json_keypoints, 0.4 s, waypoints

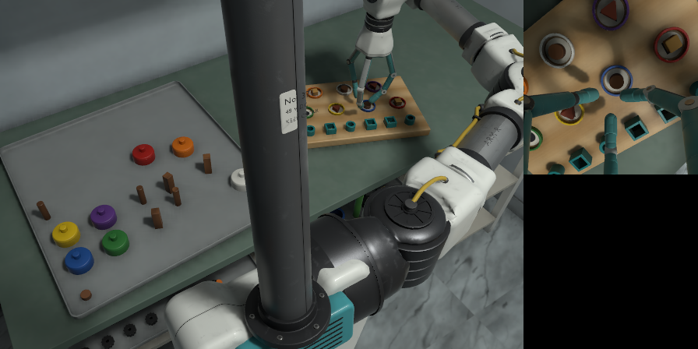R 546 -556 59, 0 0 -100, -100 -9 0, 28, tips 0 -22 199, 16 9 199, -17 10 200. Base. Camera -164 134 836, 59 -33 -74, -49 -87 0
{"arm": {"points": [545.8, -555.8, 179.0, 569.8, -553.6, 59.0, 522.3, -557.9, 59.0], "thumb": [0.0, -22.4, 199.2], "index": [16.5, 9.5, 199.5], "middle": [-16.7, 9.7, 199.6]}, "base": [0.0, 0.0, 0.000]}

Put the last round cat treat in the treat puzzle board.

{"arm": {"points": [514.8, -398.2, 198.7, 539.0, -395.0, 78.6, 489.9, -401.9, 78.8], "thumb": [0.0, -21.3, 199.2], "index": [18.3, 10.4, 199.5], "middle": [-18.1, 10.1, 199.6]}, "base": [0.1, -0.1, 0.000]}
